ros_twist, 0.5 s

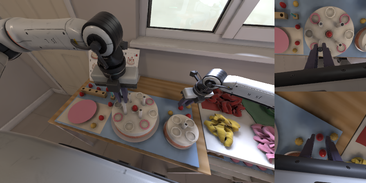R 531 -176 72, 20 7 -98, 33 -94 0, 36. L 358 141 236, 13 2 -99, 17 -99 0, 14. Base. Camera 146 20 554, 64 17 -75, 26 -97 0

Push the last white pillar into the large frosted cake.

right_twist: {linear: {x: -0.004, y: -0.001, z: -0.053}, angular: {x: 0.00, y: 0.00, z: 0.00}}
right_gripper: {position: 0.036}
left_twist: {linear: {x: 0.000, y: 0.000, z: -0.113}, angular: {x: 0.00, y: 0.00, z: 0.00}}
left_gripper: {position: 0.000}
cmd_vel: {linear: {x: 0.000, y: 0.000}, angular: {z: 0.000}}
